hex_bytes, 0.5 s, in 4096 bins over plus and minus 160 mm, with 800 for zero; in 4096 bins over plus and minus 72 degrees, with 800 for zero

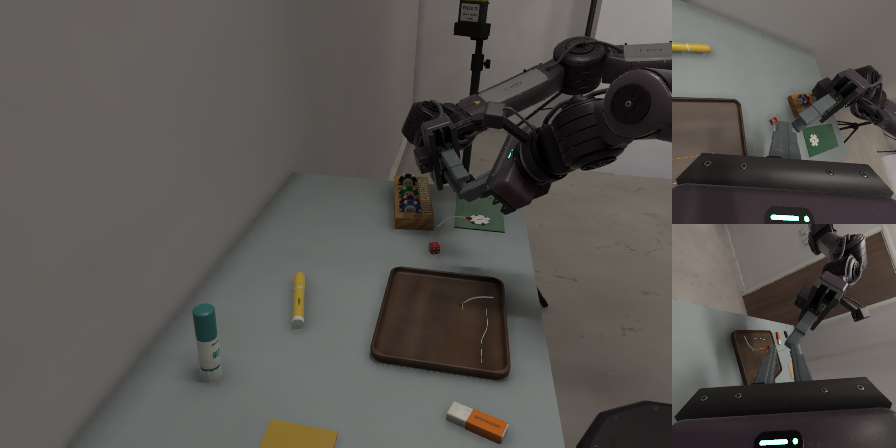R 195 328 801, 16 17 -97, -26 -94 -21, 20. L 199 320 754, -43 62 65, 46 -47 75, 0. Camera 462, 0 44 90, 100 0 0

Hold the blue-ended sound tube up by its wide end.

8F17CB78D79161AADBD1D8F07088307D27D48BFFFF
